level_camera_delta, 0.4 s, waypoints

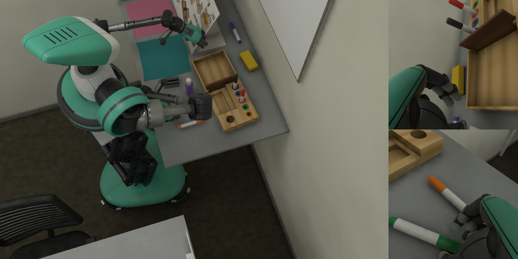R -162 1726 852, 23 91 35, 66 12 -74, 19, tips 15 23 125, 15 71 126, 6 43 74, -9 40 66, -21 39 59. L -37 1610 1167, 35 89 28, -80 12 59, 27, tips 15 -26 124, 24 -68 126, 6 -67 125, -10 -40 66, -21 -39 60. Base. Camera 1761, -4 92 40, 100 4 0

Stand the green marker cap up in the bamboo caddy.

R500519500500500500499t500500500i500500500m500500500r500500500l500500500 L500500500500500500499t500500500i500500500m500500500r500500500l500501499 B500500500
